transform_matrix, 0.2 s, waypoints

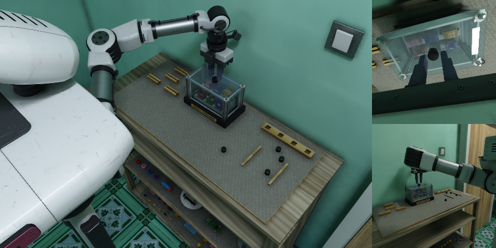R 774 72 175, -1 0 -100, 0 -100 0, 27. Base. Camera 65 -507 946, 45 48 -75, 70 -72 -4
matrix: 1.000 0.003 -0.005 0.774 0.003 -1.000 0.000 0.072 -0.005 0.000 -1.000 0.175; gripper: 0.027
base: 0.000 0.000 0.000

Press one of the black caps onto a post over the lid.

matrix: 0.995 -0.097 -0.006 0.767 -0.097 -0.995 0.001 0.037 -0.006 0.000 -1.000 0.185
base: -0.001 0.000 0.000
